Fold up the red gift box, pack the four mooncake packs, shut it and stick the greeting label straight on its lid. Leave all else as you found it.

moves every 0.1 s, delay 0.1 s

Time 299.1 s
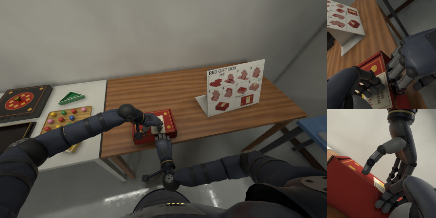C551 R493668323486574566485433572020t515529625i521564625m504564625r487565622l472567609e580624283 L484657333491600501408492462059t515491624i521416625m504416625r488415622l473413609e399599283 E491552

R500500502 L501491500
L511491503i499499500e507495509
Rm500502500 L520497504
Rm500501500 L516506503e515509504
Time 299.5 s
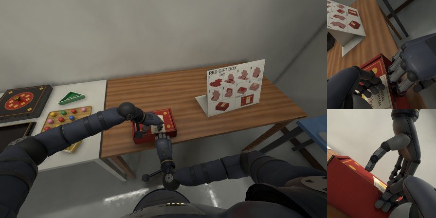C551 R493668323486574566485433573022t515529625i521564625m504567626r487565622l472567609e580624283 L486654333491600500408492463059t515491624i522417625m504416625r488415622l473413609e400598284 E491552

L506511502e510515495
Rm500500499 L500509500e504512493
Rm500499500
Rm500499500
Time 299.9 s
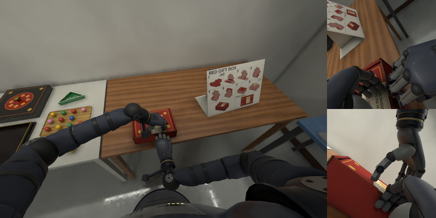C551 R493668323486574566485433573022t515529625i521564625m504567626r487565622l472567609e580624283 L490657334491600500408492463059t515491624i521416625m504416625r488415622l473413609e405602284 E491552

Rm500498500 L500501500
L500496500
L497491500i501499500
L487491498
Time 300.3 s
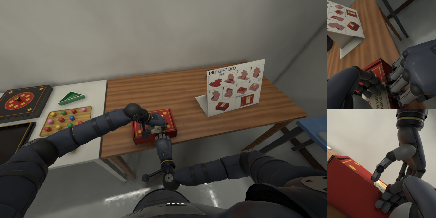C551 R493668323486574566485433573021t515529625i521564625m504565626r487565622l472567609e580624282 L490656333491600500408491463060t515491624i521416625m504416625r488415622l473413609e404602284 E491552

L476496495
L472500493
L473501494
L483506496
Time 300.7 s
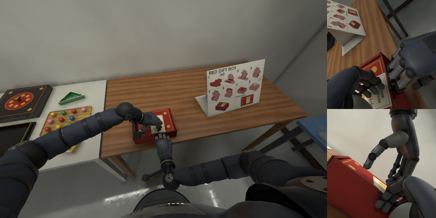C551 R493668323486574566485433573021t515529625i521564625m504565626r487565622l472567609e580624283 L482654332490600500408491463060t515491624i522415625m504416625r488415622l473413609e398600280 E491552

L494511499
L501509500
hold
Li499499500
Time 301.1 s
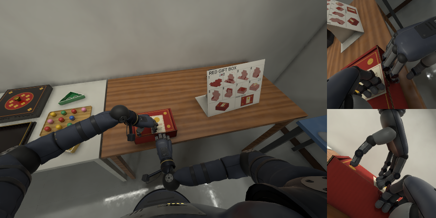C551 R493668323486574566485433573021t515529625i521564625m504565626r487565622l472567609e580624283 L477657331491600500408492463059t515491624i521417625m504416625r488415622l473413609e395601277 E491552

hold
hold
Li500498500
Li500498501m500500501
R499500500 L499502500i500497501
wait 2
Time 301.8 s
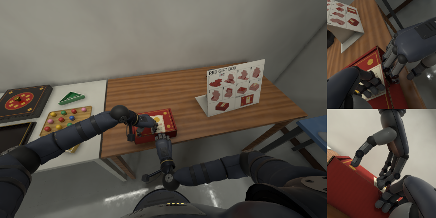C551 R493668323486574566485433573021t515529625i521564625m504565626r487565622l472567609e580624283 L478657331491600501408492463059t515491624i521417626m504416626r488415622l473413609e395601277 E491552

Li500497500m501500500
hold
R507494495t500492500i500508500m500508500r500508500l500508500 L497494499500499500500t500505500i500490500m501494500r500495500l500498500
R518482486499499499500t500484500i500517500m500514500r500514500l500516500 L493478497501498500500i500489499m500493500e489488499
R530475485498498499500t500477500i500524500m500520500r500521500l500520500 L483469491503495499500i500495499m500495499e478486488
R539476495496497499500m500516500r500516500l501515500 L470476482506491497500i500501500m499499500l500497499e470498465
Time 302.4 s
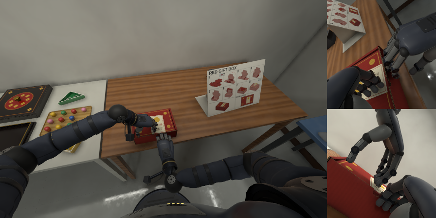C552 R496665320486575565484434573034t515522625i521571625m504572626r487572622l472575609e584622281 L476653330492600501408493461069t515494624i521409626m505411626r488412622l472411609e393599276 E491552

R544479504494495498500m500511500r500512500 L460486476507488496500i500503500e469512444
R545480506494494498500 L456489476508487496500e474516434
R545480507494494498500l500502499 L456489476508487496500m500501500e479512430
R545480507493495498500 L457489476508487496500e483504430
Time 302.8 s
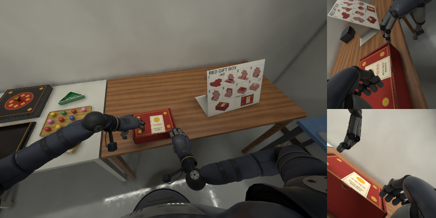C551 R514655320484580558478440577069t515505625i521589625m504588626r487589622l473590609e605608282 L461644322496599510415502447070t515496624i521410625m504410626r488411622l472409608e380601256 E491552

R544481507494495498500 L458489476508488497500e486497432
R542482507494495498500 L460490477507488497500e489490437
R535485506495496499500 L466492481506490497500e492487448
R519491503497498500500 L480496490e497492471
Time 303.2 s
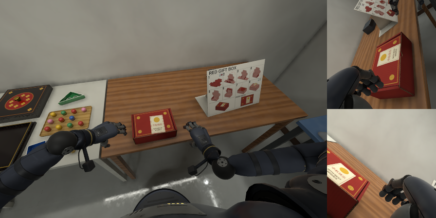C551 R533647322482585549470448580070t515504625i521589625m504589626r487590622l473588609e623586277 L443639313499598522427514433070t515496624i521410625m504411625r488411622l472408608e373600227 E491552

R506498501499499500500 L493500498501498500500e500499491
hold
hold
hold
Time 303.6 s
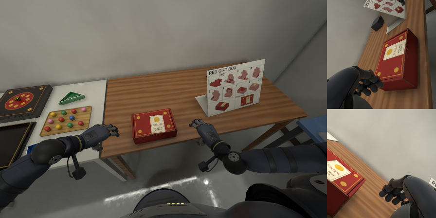C551 R538645323481587546468450581070t515504625i521589625m504589626r487590622l473588609e627579274 L438638310499597525430517430070t515496624i521410625m504411625r488411622l472408608e372598219 E491552

hold
R499500499 L500500498
hold
hold
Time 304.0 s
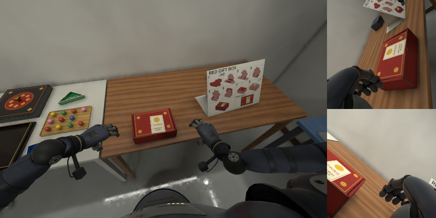C551 R538645323481587546468450580070t515504625i521589625m504589626r487590622l473588609e627580274 L438638310499597525430517430070t515496624i521410625m504411625r488411622l472408608e372598219 E491552

hold
hold
hold
hold
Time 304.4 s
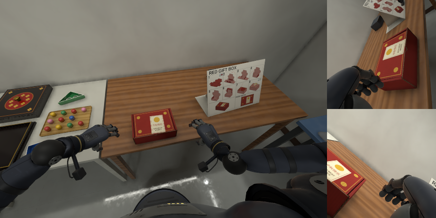C551 R538645323481587546468450580070t515504625i521589625m504589626r487590622l473588609e627580274 L438638310499597525430517430070t515496624i521410625m504411625r488411622l472408608e372597219 E491552

hold
hold
hold
hold
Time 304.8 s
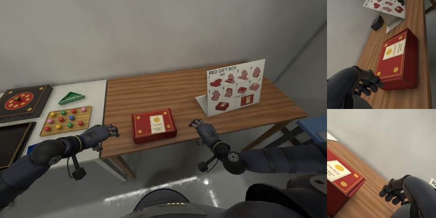C551 R538645323481587546468450581070t515504625i521589625m504589626r487590622l473588609e627580274 L438638310499597525430517430070t515496624i521410625m504411625r488411622l472408608e372597219 E491552

done
